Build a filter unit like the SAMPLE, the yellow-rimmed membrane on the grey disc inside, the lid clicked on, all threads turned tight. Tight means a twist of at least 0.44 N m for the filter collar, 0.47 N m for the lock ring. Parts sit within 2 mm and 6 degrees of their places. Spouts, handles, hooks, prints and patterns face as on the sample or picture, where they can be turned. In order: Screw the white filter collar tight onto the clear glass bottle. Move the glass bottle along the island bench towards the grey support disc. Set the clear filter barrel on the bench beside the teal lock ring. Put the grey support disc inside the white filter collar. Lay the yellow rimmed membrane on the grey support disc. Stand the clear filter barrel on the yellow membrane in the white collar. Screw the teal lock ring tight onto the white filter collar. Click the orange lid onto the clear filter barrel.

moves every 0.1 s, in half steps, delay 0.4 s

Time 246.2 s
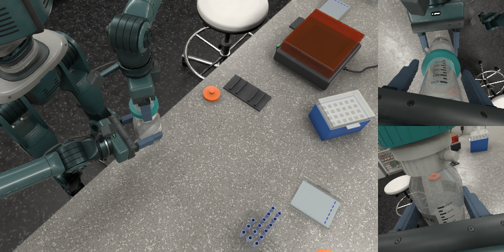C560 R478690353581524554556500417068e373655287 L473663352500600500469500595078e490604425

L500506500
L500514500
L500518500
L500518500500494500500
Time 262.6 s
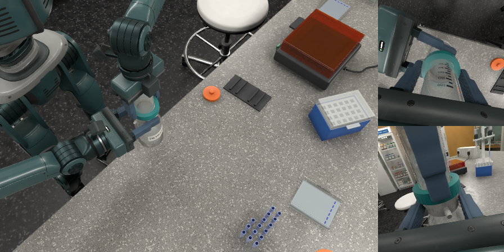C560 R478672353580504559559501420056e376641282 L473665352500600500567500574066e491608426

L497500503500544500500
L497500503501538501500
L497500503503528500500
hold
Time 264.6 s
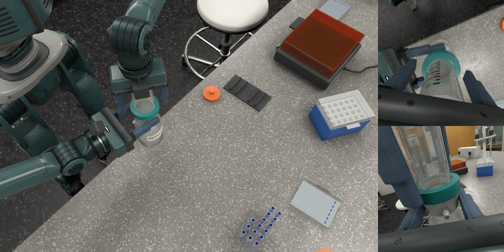C560 R478672353580504560561501420056e377640282 L473664353500600500598500521088e491609426

L499432501499418501500e489452503
L501432501500416500500
L507436507499418501500
L517448517496420507500
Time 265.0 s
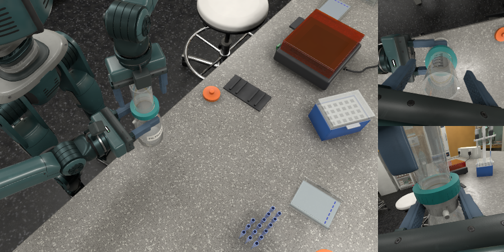C560 R478672353580504560560501420056e377640282 L473654353500600500589500545088e490605425

L541472541492428514500
R504500499 L564494561487436518460
R525506489 L572512569485440521460
R547512476 L571524568483442520461e522530609
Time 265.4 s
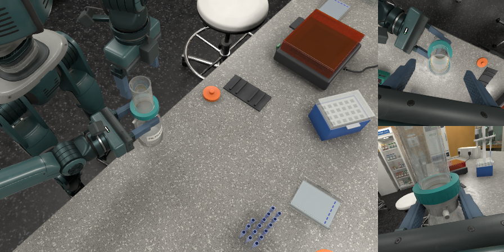C560 R478672353580504560560501420056e377640282 L474640354499600499546501589088e488595427

R555522467 L570536563485442518500
R552532467 L567542561486442520500
R532536481 L564548558485442521500
R511536494 L562556556483440520500
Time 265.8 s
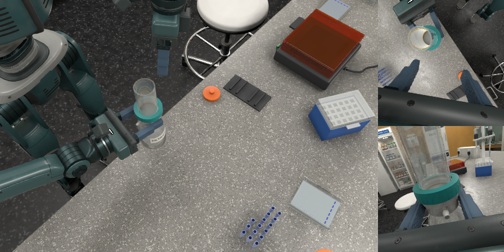C560 R481673351580504560560501420056e379639282 L487639366488598486497514599071e493598445

R500530500 L557566551483438520500
R499520499 L550576541483438520500
R499512499 L540588531485438521500
L533596524485438521500e482538550
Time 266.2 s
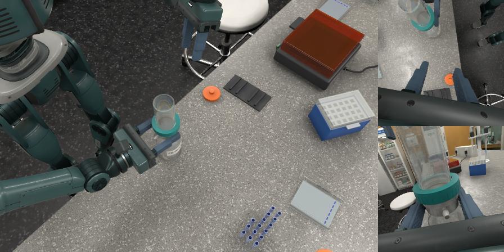C560 R490681346579504561561501420056e389639285 L502649379484593468452521585046e495607467

L527600515483440520500e480536543
L523600511485442518500e483534534
L520600511485442518500e486532526
L520598511485444518500e490528516
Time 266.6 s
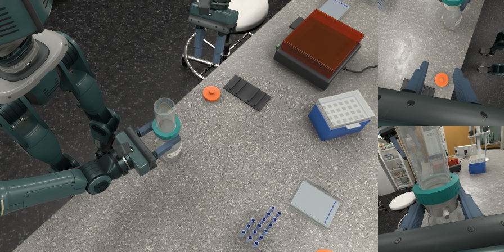C560 R490683346580503560560501420056e390641286 L512667388489586450415518550046e491617483

L516580510486454514500e494526506
L513556507490466510500
L506530503494482506500
hold
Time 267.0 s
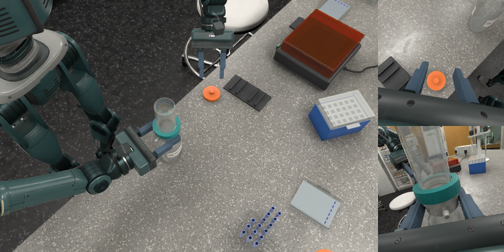C560 R491683346580503560560501420056e390641286 L516689390502579438400507506046e488625491

hold
hold
hold
hold
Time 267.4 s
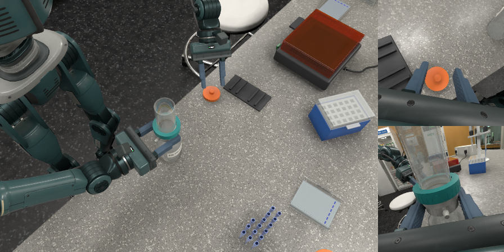C560 R491683346580503560560501420056e390641286 L518699392510575434401500485046e487629492

L504500499
hold
L501500499
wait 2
L499520504500500500482
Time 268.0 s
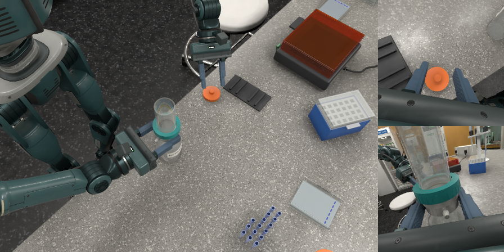C560 R491683346580503560560501420056e390641286 L519699392510575434401500485046e487629492

L496538507
L497546506
L499540501
L500524500
L501508501
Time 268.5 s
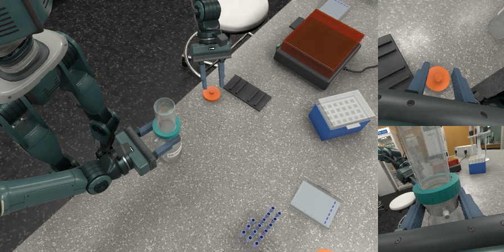C560 R491683346580503560560501420056e390641286 L518703392510575434401500485031e487631491

L500502500
L500500500503500500472
hold
L501500499500500500500
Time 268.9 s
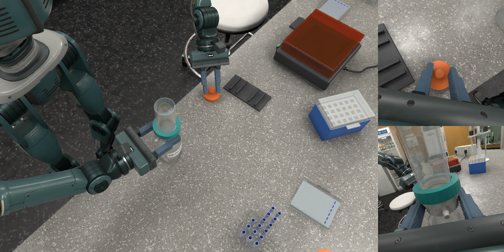C560 R491683346580503560560501420056e390641286 L518708392510575434401500485028e487633490

hold
L500502500
hold
hold
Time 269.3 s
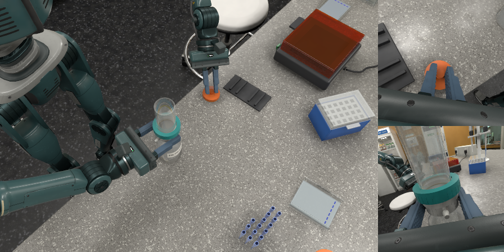C560 R491683346580503560560501420056e390641286 L518708393510575435401500485015e487633490

hold
L499478499500502500500
R497508500 L497452497500504500500
R497506500 L499422493500506500500
R499504499 L493406490500510500500
L491396489500512500500
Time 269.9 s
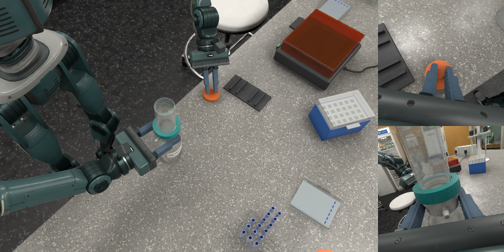C560 R491683346580503560560501420056e390641286 L518708393510575435401500485014e487633490

L491394489499514501500e499466507
L491392489499514501500
R499504499 L489394486500514500500
L483398480501514501500
